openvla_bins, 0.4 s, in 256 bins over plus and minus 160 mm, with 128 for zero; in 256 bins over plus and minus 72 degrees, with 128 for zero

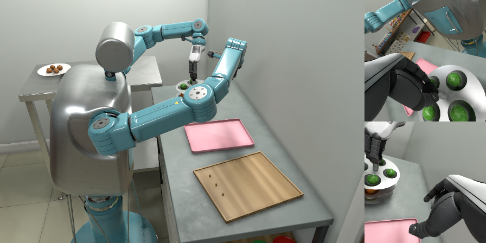R 189 -162 1293, -17 78 60, 43 -49 76, 37, tips 15 11 125, 15 82 125, 6 43 74. L 56 -222 1470, 2 85 53, 18 -53 83, 22, tips 19 -28 124, 20 -67 125, 4 -64 124. Base. Camera 793, -2 -84 -54

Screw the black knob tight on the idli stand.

128 128 128 128 128 128 99 128 128 128 128 128 128 128 128 128 128 124 126 128 121 123 72 131 146 134 128 113 132 127 121 130 128 128 128
